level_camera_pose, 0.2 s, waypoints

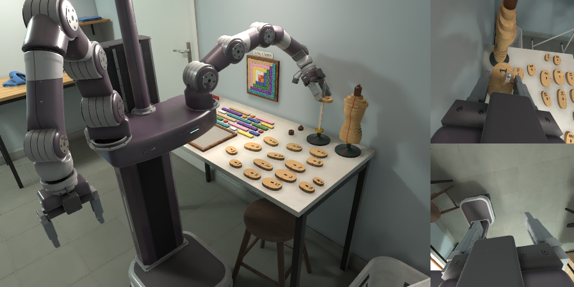R -352 508 537, 0 100 0, -75 0 -66, 94. L 452 528 1317, 40 74 -55, -81 0 -59, 52. Base. Camera 1514, -3 49 87, 100 6 0
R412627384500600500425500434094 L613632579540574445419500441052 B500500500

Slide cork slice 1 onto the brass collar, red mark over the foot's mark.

L613646579540574446419500441042
